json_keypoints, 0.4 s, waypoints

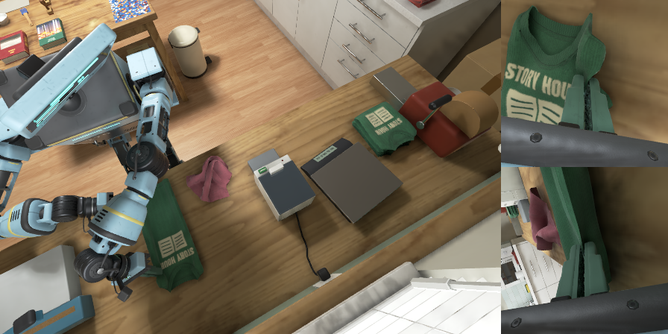R 430 13 43, 13 84 -52, 4 -53 -85, 3. L 690 34 49, 24 37 -90, 8 -93 -36, 4. Base. Camera 840 363 874, -40 10 -91, 39 92 -7
{"right": {"points": [414.7, -87.8, 105.4, 429.4, 19.5, 52.5, 430.5, 7.2, 33.0]}, "left": {"points": [660.7, -10.6, 156.5, 690.5, 22.9, 44.5, 688.6, 45.2, 53.3]}, "base": [0.0, 0.0, 0.000]}

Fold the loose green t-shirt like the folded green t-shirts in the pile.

{"right": {"points": [416.3, -102.7, 105.1, 431.2, 0.0, 43.9, 432.2, -13.5, 25.7]}, "left": {"points": [660.5, -18.4, 150.4, 691.9, 3.3, 36.0, 689.9, 25.8, 42.1]}, "base": [-0.1, -0.2, 0.000]}
